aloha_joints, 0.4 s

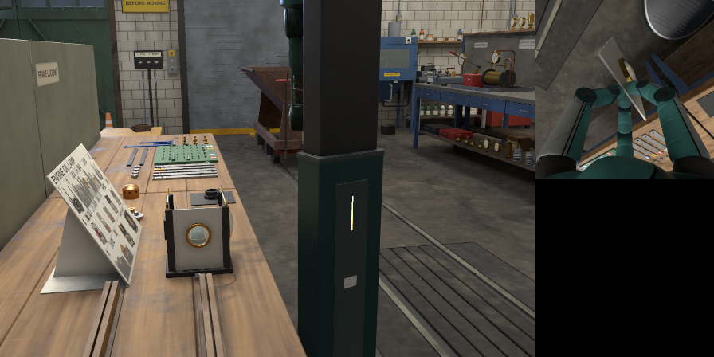R joints 35 20 112 -36 -107 -136, 372 -279 207, 0 0 -100, 13 99 0, 0, tips 0 -6 151, 9 5 152, -5 3 151. Torso joints 786. Base. Camera -1314 950 517, 84 -49 -23, -51 -86 -1
[0.609, 0.341, 1.957, -0.635, -1.864, -2.375, 0.00, 0.000, -0.006, 0.151, 0.009, 0.005, 0.152, -0.005, 0.003, 0.151, 0.786, 0.000, 0.000, 0.000]

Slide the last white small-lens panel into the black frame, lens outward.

[0.609, 0.342, 1.958, -0.635, -1.866, -2.377, 0.26, 0.000, 0.020, 0.131, -0.026, -0.015, 0.119, 0.027, -0.016, 0.118, 0.786, 0.018, 0.000, 0.000]
